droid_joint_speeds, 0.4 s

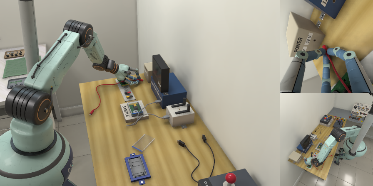R joints -73 64 80 -97 47 -44, 324 621 24, 76 24 -60, -58 -16 -80, 6, tips 0 -11 145, 10 5 145, -10 5 145. Torso joints 275. Base. Camera 386 -784 920, -3 82 -58, 100 2 -3

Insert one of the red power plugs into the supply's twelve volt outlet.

[-0.01, -0.09, 0.05, 0.05, 0.00, -0.06, 1.00, 0.000, 0.000, 0.000, 0.000, 0.000, 0.000, 0.001, -0.002, -0.001, 0.000, 0.000, 0.000, 0.000]
